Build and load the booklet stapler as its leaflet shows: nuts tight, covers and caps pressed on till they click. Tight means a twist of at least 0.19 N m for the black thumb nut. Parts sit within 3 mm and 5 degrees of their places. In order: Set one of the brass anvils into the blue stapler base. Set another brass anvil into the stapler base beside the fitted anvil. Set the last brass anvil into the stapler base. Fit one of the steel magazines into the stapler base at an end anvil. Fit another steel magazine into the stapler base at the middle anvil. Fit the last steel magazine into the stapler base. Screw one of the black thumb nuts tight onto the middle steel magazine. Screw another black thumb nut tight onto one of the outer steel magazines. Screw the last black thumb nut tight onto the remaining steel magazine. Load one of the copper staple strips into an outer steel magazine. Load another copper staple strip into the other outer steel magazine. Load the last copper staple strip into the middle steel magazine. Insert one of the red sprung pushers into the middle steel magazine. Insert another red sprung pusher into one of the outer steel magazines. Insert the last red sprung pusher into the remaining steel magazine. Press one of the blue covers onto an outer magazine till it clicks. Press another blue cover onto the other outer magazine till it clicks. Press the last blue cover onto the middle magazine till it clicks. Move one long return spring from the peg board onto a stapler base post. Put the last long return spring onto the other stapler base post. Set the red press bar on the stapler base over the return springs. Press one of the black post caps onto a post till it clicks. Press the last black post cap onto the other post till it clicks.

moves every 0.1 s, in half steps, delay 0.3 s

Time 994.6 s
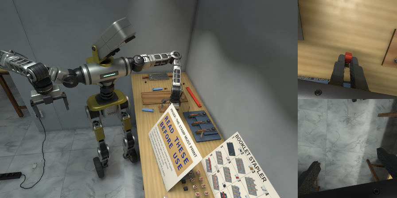C538 R396648409500600500588500548110e337603451 L557730498499600500492500600012e556649565

L622494483499494498500e517508446
L616494484e515510438
L605496485e514516432
L583510490
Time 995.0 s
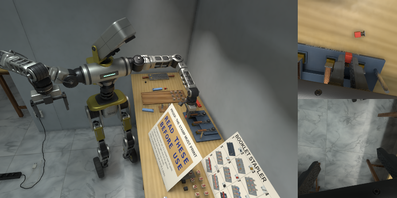C538 R396648409500600500588500548110e337603451 L585731494499600500485500599012e559652557

L562516493
L537522497
L517522498
L504514500
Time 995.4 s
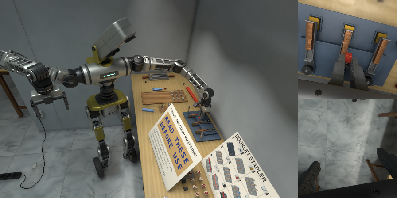C538 R396648409500600500588500548110e337603451 L607730491499600499483500599012e561655543

hold
L500500500
hold
hold
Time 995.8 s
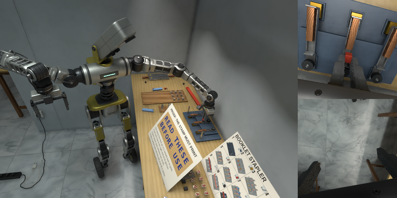C538 R396648409500600500588500548110e337603451 L612734491500600500483500599012e561658537

L499502498501498502500
L498502496
L497506499500498500500
L498508501
L500510500
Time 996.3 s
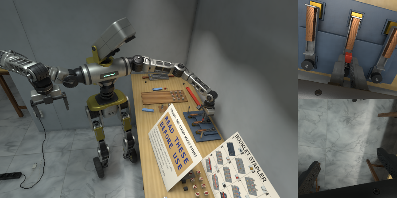C538 R396648409500600500588500548110e337603451 L612734491500600500483500598012e561658537

L499512498
L500508500
hold
hold
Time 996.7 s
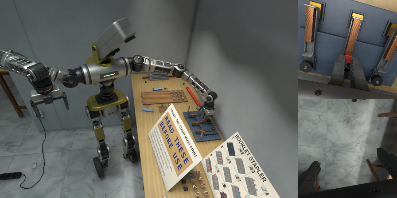C538 R396648409500600500588500548110e338603451 L612736491499600500482500598012e561659536

hold
L500508500
L500516500
L500516500
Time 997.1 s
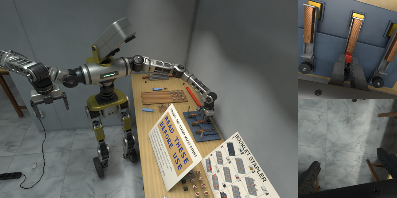C538 R396648409500600500588500548110e338603451 L612737491500600500482500598012e561659536

L500510500
hold
hold
hold
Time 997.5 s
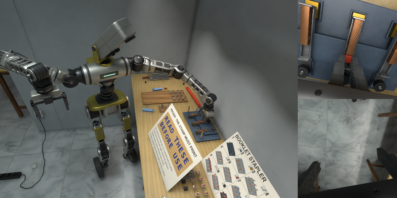C538 R396648409500600500588500548110e337603451 L612740491499600500482500598012e561660535

L500502500500500500510
hold
hold
hold
hold
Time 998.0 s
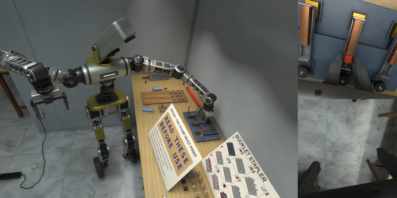C538 R396648409500600500588500548110e337603451 L612740491500600500482500598022e561660535

hold
L500494500
L500484500
L502470499
L502456499
L500442500
L498434501
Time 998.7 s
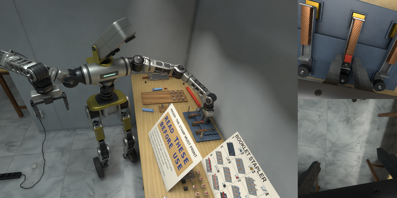C538 R396648409500600500588500548110e337603451 L612739491500600500482500598022e561660536

L500438500
L500448500
L500464500
L500480500
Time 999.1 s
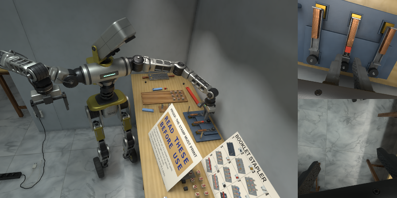C538 R396648409500600500588500548110e338603451 L612727491500600500482500598022e562655539

L500492500
hold
hold
L500500500 B500500499
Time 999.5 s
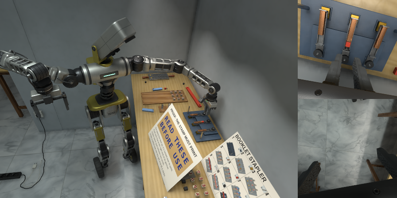C538 R396648409500600500588500548110e338603451 L612718490500600500482500598022e562653541

B500500489
B500500472
R497500499 L498498496 B500500456
B500500448
R498500501 L499500498 B500500452
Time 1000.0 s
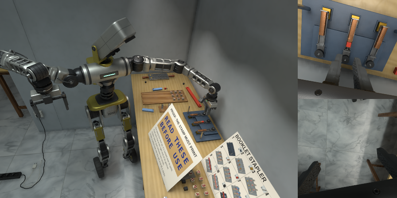C538 R395648410500600500588500547110e337603452 L612718488500600500483500599022e562653540

B500500465
B500500484
R503500500 L502500503
L502500503
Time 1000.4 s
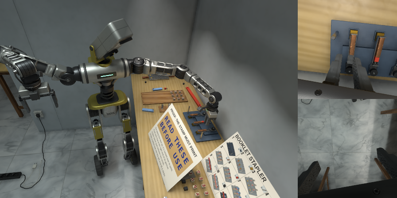C538 R379648417500600500594500534110e328603466 L605718463500600500497500600022e563653521

R502500499
hold
hold
hold
